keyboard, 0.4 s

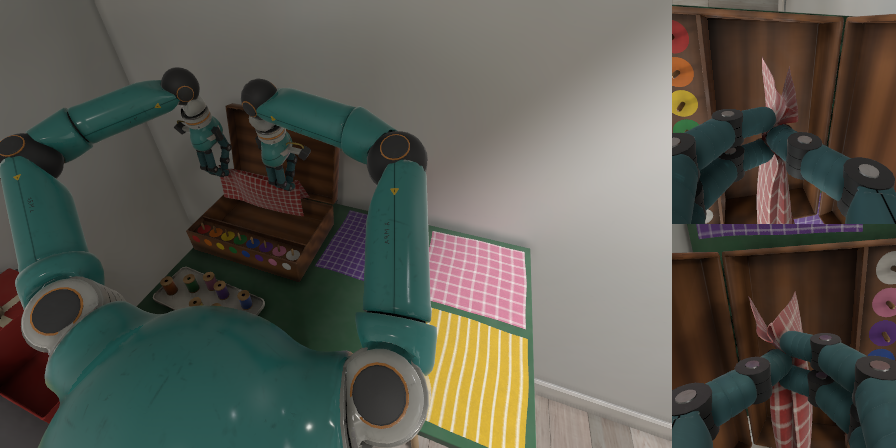R -130 483 681, 9 97 22, -37 23 -90, 0, tips 0 -4 143, 12 6 146, -12 3 144. L -305 480 752, 9 97 22, 37 -24 90, 0, tips 0 -2 143, 12 -13 145, -12 -13 145. Base. Camera 1479, -2 68 74, 100 3 0

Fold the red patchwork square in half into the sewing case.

R> d12 f15 w28 i1 L> d13 f13 w30 i1
